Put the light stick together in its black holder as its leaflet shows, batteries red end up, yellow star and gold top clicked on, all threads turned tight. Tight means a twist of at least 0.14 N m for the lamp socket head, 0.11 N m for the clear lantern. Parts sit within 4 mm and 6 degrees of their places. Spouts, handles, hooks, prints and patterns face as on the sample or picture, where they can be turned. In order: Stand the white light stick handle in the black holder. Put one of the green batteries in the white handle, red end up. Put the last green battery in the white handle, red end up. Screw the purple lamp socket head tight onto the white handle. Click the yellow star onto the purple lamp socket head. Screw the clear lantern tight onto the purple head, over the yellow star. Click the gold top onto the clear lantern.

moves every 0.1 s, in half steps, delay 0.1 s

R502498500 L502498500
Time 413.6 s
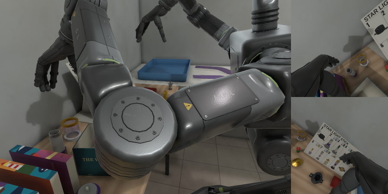C523 R510520454500600500404500529096t515488623i521606624m504606625r487607622l472604602e575498510 L450540365500600500596500471096t515512623i521394624m504394625r487393622l472396602e501533296

B500496500
B502485500
B504470500
B505457500
B505448500
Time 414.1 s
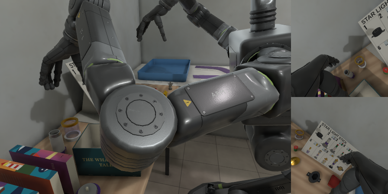C523 R511520461500600501404500529096t515488623i521606624m504606625r487607622l472604602e576498516 L451541372500600501596500472096t515512623i521394624m504394625r487393622l472396602e502533302

B506443500
B507444500
B506447500
B505456500
B504466500
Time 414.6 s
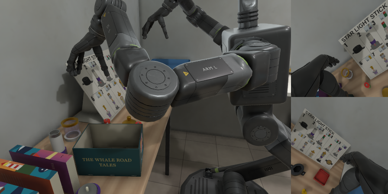C523 R517520493500600500404500529096t515488623i521606624m504606625r487607622l472604602e581498545 L457540403500600500596500472096t515512623i521394624m504394625r487393622l472396602e507533331

B502481500
hold
hold
hold
hold
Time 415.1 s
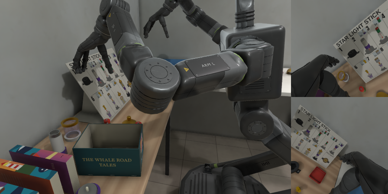C523 R518520498500600500404500528096t515488623i521606624m504606625r487607622l472604602e582497554 L458540408500600500596500472096t515512623i521394624m504394625r487393622l472396602e509533340

hold
hold
hold
hold
hold
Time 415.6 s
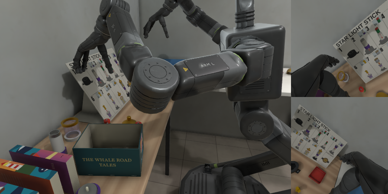C523 R518520499500600500404500529096t515488623i521606624m504606625r487607622l472604602e583498554 L458540410500600500596500471096t515512623i521394624m504394625r487393622l472396602e509533341

E513489
E536470
E557452
E561448
R502498500 E544463
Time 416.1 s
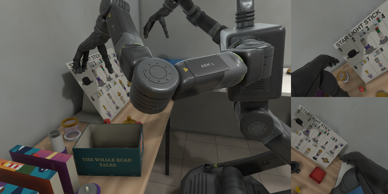C523 R518520499500600500404500529096t515488623i521606624m504606625r487607622l472604602e583498554 L458540409500600500596500472096t515512623i521394624m504394625r487393622l472396602e509533340

hold
hold
hold
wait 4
Lr500502500
Li501500500m501500500r500520501l501508504
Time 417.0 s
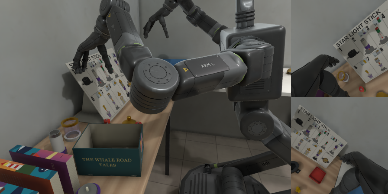C523 R518520499500600500404500529096t515488623i521606624m504606625r487607622l472604602e583498554 L458540409500600500596500472096t515512623i521394624m504394625r487393622l472396602e509533340

Li502500500r501551487l503537506
Li502500500m502500500r502561457l507560486
Lr502539448l506551460
Lr502513465l507523456
Lr501501486l501504475
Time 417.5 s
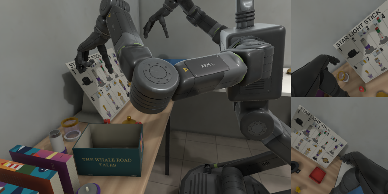C523 R518520499500600500404500529096t515488623i521606624m504606625r487607622l472604602e583498554 L458540409500600500596500472096t515512623i523394624m506394625r490460575l480461578e509533340

Lr500500495l500500492
R504498502 L500498498t500498501i500506501m500503500l500499495
R508496510 L494504490500502500500t500492501i500511501m500508500
R515496521 L487510477500506500500t500489501i501514500m500512500
R526494537 L476520457500510500500t500487501i501512500m500512500
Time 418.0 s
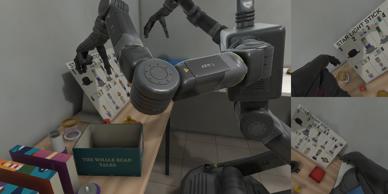C523 R519520500500600500404500529096t515488623i521606624m504606625r487607622l472604602e584498555 L457541408500600500596500470089t515507624i523404625m506400625r490460566l479461560e509533340

R536492554 L465528440500514500500t500488500i500512500m500512500
R545488570 L455536426500518500500t500488500i500506500m500512500
R551488580 L448540418500520502500t500490500i500505500m500506500
R554488584 L446542416502520502500t500496500i500503500m500505500
R554488586 L446544414500520500500t500501500i500501500m500501500
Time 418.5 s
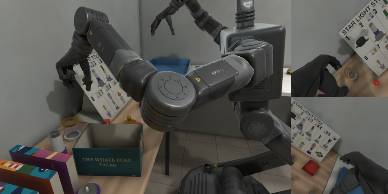C523 R529518517500600500404500529096t515488623i521606624m504606625r487607622l472604602e598505562 L445550390500600500590500456056t515489625i524418625m506416625r490460566l479461559e515538331

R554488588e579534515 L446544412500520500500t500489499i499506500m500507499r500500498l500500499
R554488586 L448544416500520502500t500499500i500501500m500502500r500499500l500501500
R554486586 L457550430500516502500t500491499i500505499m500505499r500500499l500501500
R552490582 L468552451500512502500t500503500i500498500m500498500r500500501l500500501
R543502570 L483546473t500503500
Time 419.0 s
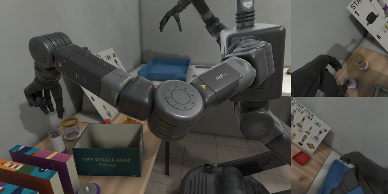C523 R543515541500600500404500529096t515488623i521606624m504606625r487607622l472604602e617515566 L432564369501600501581500442044t515482624i524423625m506422625r490460566l479461559e518541327

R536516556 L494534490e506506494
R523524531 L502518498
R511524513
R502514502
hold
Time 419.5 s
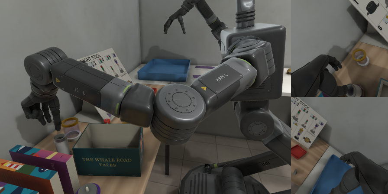C523 R550520551500600500404500528096t515488623i521606624m504606625r487607622l472604602e628522566 L431570367500600500581500441051t515486624i523420625m506419625r490460566l478461560e519543327

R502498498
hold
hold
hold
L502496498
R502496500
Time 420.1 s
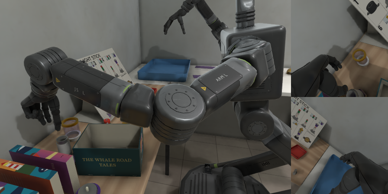C523 R549520551500600500404500529096t515488623i521606624m504606625r487607622l472604602e628523566 L430570367500600500581500441051t515486624i523420625m506419625r490460566l478461560e519543327

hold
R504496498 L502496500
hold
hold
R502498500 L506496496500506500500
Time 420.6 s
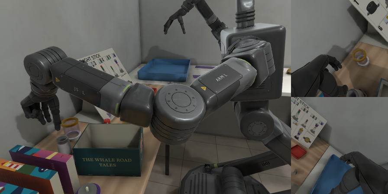C523 R550520551500600500404500529096t515488623i521606624m504606625r487607622l472604602e628522566 L430570367500600500581500441051t515486624i523420625m506419625r490460566l478461560e519543327

L510494494500512500500
L515492489500518500500
L519490485500524500500
L523488481500530500500
L525488479500534500500
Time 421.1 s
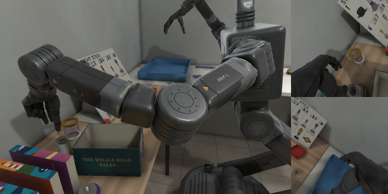C523 R550520551500600500404500529096t515488623i521606624m504606625r487607622l472604602e628522566 L434569365500600500570500429051t515486624i523420625m506419625r490460566l478461560e519543326

L525486479500536500500
L525486479500536500500
L523492481500534500500
L521498485500528500500
L512512491500516500500
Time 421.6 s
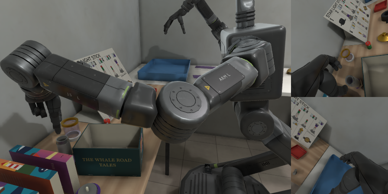C523 R550520551500600500404500529096t515488623i521606624m504606625r487607622l472604602e628522566 L439566359499600500544500410051t515486624i523420625m506419625r490460566l478461560e520542325

L506522494500506498500
L504516498
L502504500500500500500
hold
L502498500
L502500500
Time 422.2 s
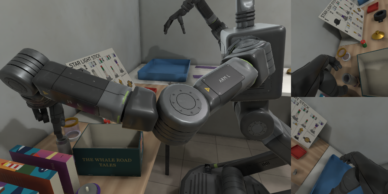C523 R550520551500600500404500529096t515488623i521606624m504606625r487607622l472604602e628522566 L441570358500600500540500408051t515486624i523420625m506419625r490460566l478461560e520543325

L502508500
L500518502
L500530502
L500540502
L502544500
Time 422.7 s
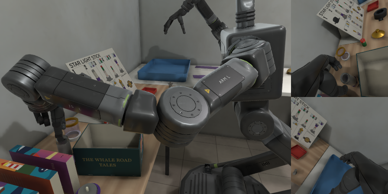C523 R550520551500600500404500529096t515488623i521606624m504606625r487607622l472604602e628522566 L440574359500600500540500408051t515486624i523420625m506419625r490460566l478461560e520544325

L502542500
L502534500
L502524500
L502512500
hold
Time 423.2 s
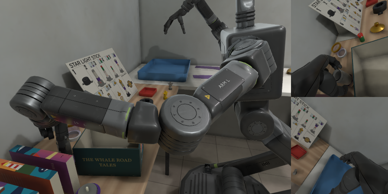C523 R550520551500600500404500529096t515488623i521606624m504606625r487607622l472604602e628522566 L440584359500600500540500408051t515486624i523420625m506419625r490460566l478461560e522549325

hold
hold
Lt500495500i500505500m500504500
hold
Lt500495500i500505500m500504500
Lt500496500i500505500m500504500
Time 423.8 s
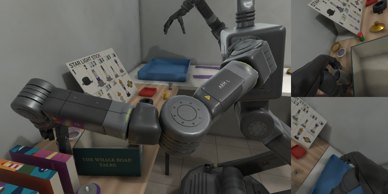C523 R550520551500600500404500529096t515488623i521606624m504606625r487607622l472604602e628522566 L440585359500600500540500408043t515482624i523424625m506423625r490460566l478461560e522549325

Lt500496500i500505500m500504500
Lt500496500i500505500m500504500
Lt500496500i500505500m500504500
Lt500496500i500505500m500504500
Lt500501500i501500500m500504501
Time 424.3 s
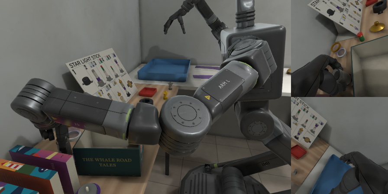C523 R550520551500600500404500529096t515488623i521606624m504606625r487607622l472604602e628522566 L440585359500600500540500408032t515478625i523431626m506429625r490460566l478461560e522549325

Li500499500m500504501
Lt500494499i500504499m500501499
Lt501485497i499508498m500503498r500500497l501500498
Lt501485497
Lt501485497i499508498m500505498r500500497l501500497
L502496500t501485497i499509498m500506498r500500497
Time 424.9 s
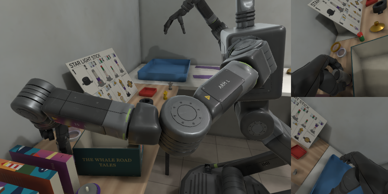C523 R550520551500600500404500529096t515488623i521606624m504606625r487607622l472604602e628522566 L440585359500600500540500408030t515476624i524432625m506431625r490460564l479461558e522549325

L500494500t502484496r500500497l501500497
L500484500r500500497
L502474500m500507498r500500497l500500498
L502454500t502484496i498510498r500499497l500500498e496478498
L502430498t502483496l500500498
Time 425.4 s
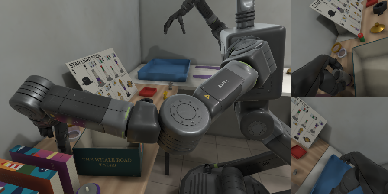C523 R549520551500600500404500529096t515488623i521606624m504606625r487607622l472604602e628522566 L440583359500600500540500408029t515476624i524432626m506431625r490460560l479461554e521548325

L502410498t502481495i498511497m500508497r500499498l500499498
L504396502t502479494i498512496m500509496
L509390512r499499499l500499499
L519394525m500509497l500499499
L530410547r500499499
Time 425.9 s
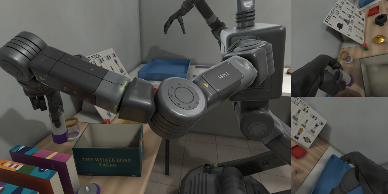C523 R549520551500600500404500529096t515488623i521606624m504606625r487607622l472604602e628522566 L441559360500600500540500408029t515476624i524433625m506432624r490459557l479460552e518539327

L545438570e502486494
L556468585500498500500
L560494589t503479494r499499499l500499500
L562510593502498500500
L560516593
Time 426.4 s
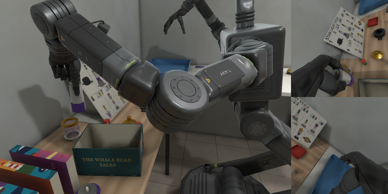C523 R550520551500600500404500529096t515488623i521606624m504606625r487607622l472604602e627523566 L453546378500600500541500409029t515476624i524433625m506431625r490458556l478459551e519537326

L560516593502498500500
L560516595
L562516593500498498500
L562516593e483506523
L560516593502498500500
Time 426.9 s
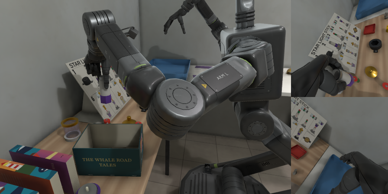C523 R550520551500600500404500529096t515488623i521606624m504606625r487607622l472604602e627523566 L468551403500600500542500409029t515476624i524432625m506431625r489457556l478458551e517541328

L560514591
L560516591
L560516591500498500500
L560516593
L560516593502498500500
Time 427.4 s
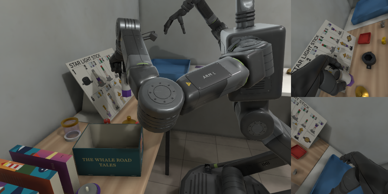C523 R550520551500600500404500529096t515488623i521606624m504606625r487607622l472604602e628523566 L484556428500600500544500410029t515476624i524432625m506431625r489457556l478458551e511543339

L560516593502498500500
L560516591
L553524576
L541542560e492516552
L525548533502498500500
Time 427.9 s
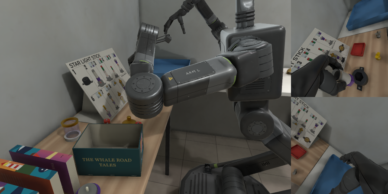C523 R550520551500600500404500529096t515488623i521606624m504606625r487607622l472604602e628523566 L499561453500600500545501411029t516476624i524432625m506431625r489457556l478458551e503546359

L510540510
L504528498
L500510496
hold
hold
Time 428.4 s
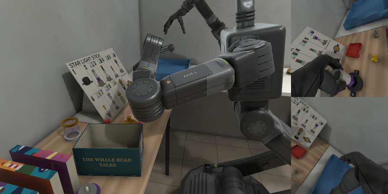C523 R550520551500600500404500529096t515488623i521606624m504606625r487607622l472604602e628522566 L502571457500600501546501411029t516476624i524432625m506431625r489457556l478458551e504551362

hold
hold
hold
L500498496
hold
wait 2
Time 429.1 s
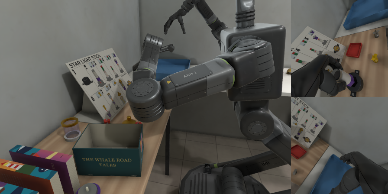C523 R550520551500600500404500529096t515488623i521606624m504606625r487607622l472604602e628522566 L502571457500600501546501411029t516476624i524432625m506431625r489457556l478458551e504551361

L500506498500500498500
L500514498500498496500
L500520498500498496500
L500518498
L502516498500500498500
L502512498
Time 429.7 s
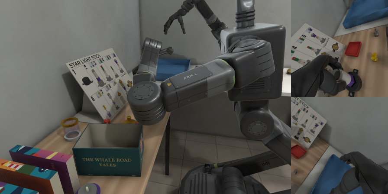C523 R550520551500600500404500529096t515488623i521606624m504606625r487607622l472604602e628522566 L502575457502600501546500411029t516476624i524432625m506431625r489457556l478458551e505553361

L500514498
L500514496
L500518496
L502522498
L502524498
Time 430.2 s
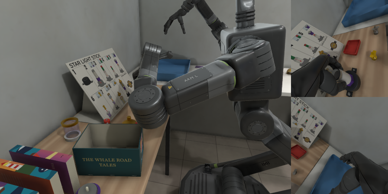C523 R550520551500600500404500529096t515488623i521606624m504606625r487607622l472604602e628522566 L502579457503600501546500411029t516476624i524432625m506431625r489457556l478458551e506556360

L500520498
L500510498
hold
hold
L502500498500498500500t501489498i499506499m500504499
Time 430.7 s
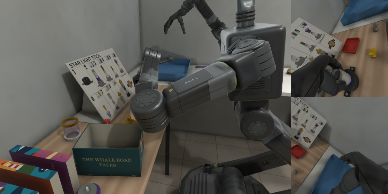C523 R550520551500600500404500529096t515488623i521606624m504606625r487607622l472604602e628522566 L502584457503600501546500411029t516476624i524433625m506432625r489457556l478458551e507558359

Lt500501500i500501500m500501500
L500500498500498500500i500499500m500499500
L500498498t500501500i500498500m500498500
L502496498500498500500t500501500i500498500m500498500
L502494498500498500500t500502500i500497500m500497500
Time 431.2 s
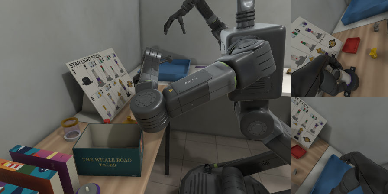C523 R550520551500600500404500529096t515488623i521606624m504606625r487607622l472604602e628522566 L502584457503600501548500412033t515478624i524430626m506430625r489457556l478458551e507558360

L502482498t500508500i500491500m500492500r500501504l501502502
L500468498t500506500l500501503
L500446498t500504500r500502507l501502505
L500432492l500501504
L497436466r500500503
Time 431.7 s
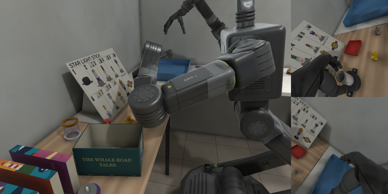C523 R550520551500600500404500529096t515488623i521606624m504606625r487607622l472604602e628522566 L502575457503600501549500413048t515485624i524421626m506421625r490459562l478460556e505555361

L495454434500498500500r500500502l500500502
L492480408500496502500r500500502l501500502
L488502397500496502500t500497500i500503500m500502501r500500502l501500502e536490399
L489512393498496500500i499502500m500501500
L489512393498496500500t500490499i499505499m500504499r500500499l501500500
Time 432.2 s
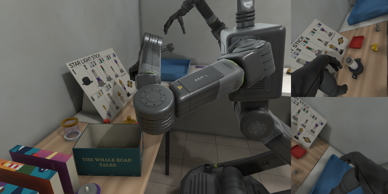C523 R550520551500600500404500529096t515488623i521606624m504606625r487607622l472604602e628522566 L500569437501600501551500414046t515484624i524423626m506422625r490459565l478461559e509550345

L489512395500496502500t500499500i500501500m500501500r500500501l500500501
L489514393500496502500t500493499i500505500m500504500r500500499l500500499
L489514391t500502500i500501500m500501500r500500501l500500501
L488516397498496500500m500501500
L490526415
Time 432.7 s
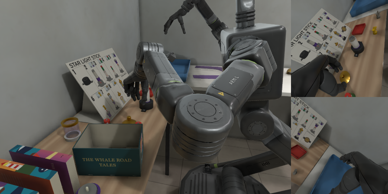C523 R550520551500600500404500529096t515488623i521606624m504606625r487607622l472604602e628523566 L496573409500600500554500416037t515478624i523427625m506426625r490460566l478461559e528545317

L493538438500498500500
L495538466
L499532488
L500518498
hold
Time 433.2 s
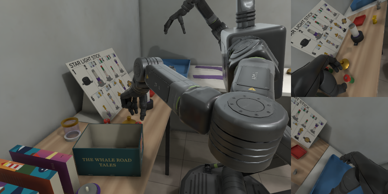C523 R550520551500600500404500529096t515488623i521606624m504606625r487607622l472604602e628523566 L495581398500600500555500416039t515480624i523426625m506426625r490459566l478461560e542540307

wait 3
L500500502
hold
hold
L500498500
hold
hold
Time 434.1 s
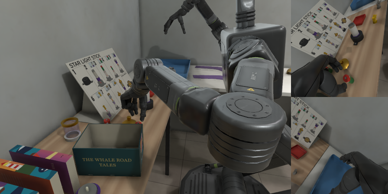C523 R550520551500600500404500529096t515488623i521606624m504606625r487607622l472604602e628522566 L495582398500600500555500416039t515480624i523426625m506426625r490459566l478461560e542540307

L500508500
L500520500
L500532500
L500538500
L500532502
L500524500
